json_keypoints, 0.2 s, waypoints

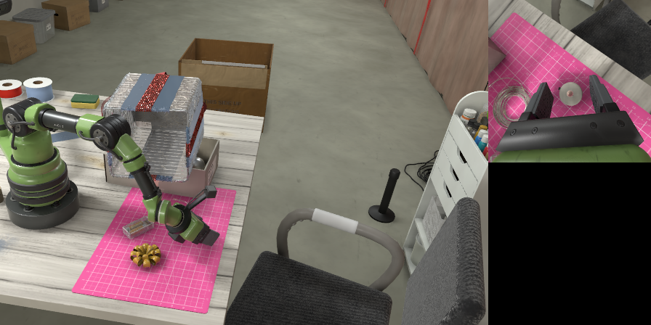R 294 -331 28, 72 4 -70, 6 -100 0, 62. Camera -197 -1031 791, 55 64 -54, 79 -61 8
{"arm": {"points": [208.2, -335.9, 111.6, 291.9, -290.0, 28.0, 296.5, -372.4, 28.1]}}

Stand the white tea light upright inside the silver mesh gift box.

{"arm": {"points": [207.5, -335.1, 111.9, 292.8, -305.9, 28.9, 295.2, -355.5, 28.7]}}
